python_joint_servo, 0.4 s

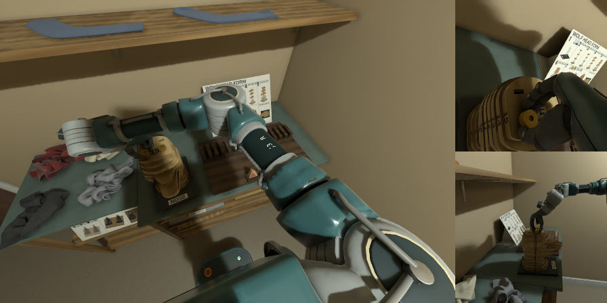R joints 87 -4 -94 82 54 -103 114, 543 151 274, 0 -1 -100, 85 -52 1, 25, tips 13 25 124, 24 65 125, 5 65 125, -10 42 56, -22 42 51. Torso joints 813. Base. Head -20 53. Camera 124 -25 725, 56 -21 -80, -34 -94 0
arm.servo_j([1.517, -0.066, -1.640, 1.424, 0.939, -1.793, 1.996])
arm.gripper.move(0.025)
arm.move_thumb(0.013, 0.025, 0.124)
arm.move_index(0.024, 0.065, 0.125)
arm.move_middle(0.005, 0.065, 0.125)
arm.move_ring(-0.010, 0.042, 0.056)
arm.move_little(-0.022, 0.042, 0.051)
torso.move(0.813)
base.move(0.000, 0.000, 0.000)
head.move(-0.351, 0.930)

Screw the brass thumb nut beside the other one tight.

arm.servo_j([1.572, 0.191, -1.684, 1.681, 0.929, -1.249, 1.313])
arm.gripper.move(0.031)
arm.move_thumb(0.013, 0.022, 0.124)
arm.move_index(0.024, 0.069, 0.125)
arm.move_middle(0.005, 0.068, 0.125)
arm.move_ring(-0.010, 0.042, 0.057)
arm.move_little(-0.022, 0.041, 0.053)
torso.move(0.807)
head.move(-0.350, 0.929)
